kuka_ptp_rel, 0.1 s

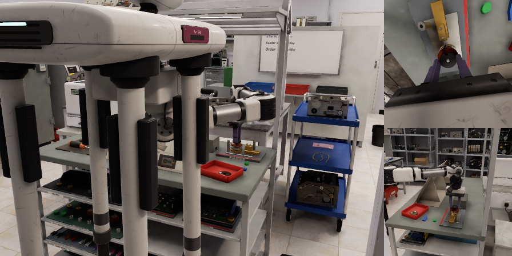R joints 51 94 -90 85 94 -90 125, 811 -86 80, 0 0 -100, -100 2 0, 39. Torso joints 655. Base. Camera -632 -476 514, 89 38 -25, 40 -92 1

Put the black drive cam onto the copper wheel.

PTP_REL {A1 0.01, A2 -0.14, A3 -0.09, A4 0.06, A5 -0.12, A6 0.10, A7 0.04}
GRIP(28.9)
